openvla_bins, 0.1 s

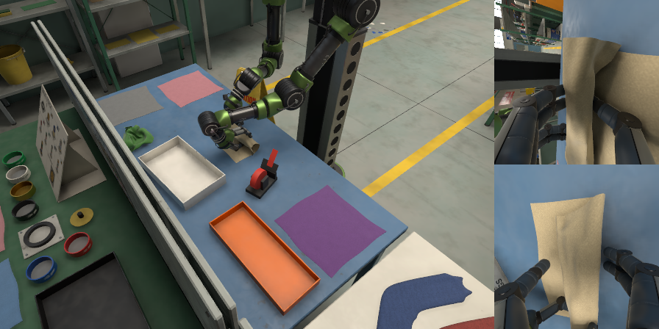R -80 -177 1441, -16 78 60, 79 -27 56, 79, tips 0 -49 146, 12 47 146, -12 48 147. L -5 -113 1373, 74 -6 67, -33 83 45, 20, tips 0 18 145, 12 -19 147, -12 -19 147. Base. Camera 944, -3 -69 -72

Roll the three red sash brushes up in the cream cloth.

128 128 129 130 130 126 162 128 128 128 128 128 128 128 128 128 128 128 128 128 128 128 10 128 128 128 128 128 128 128 128 128 128 128 128
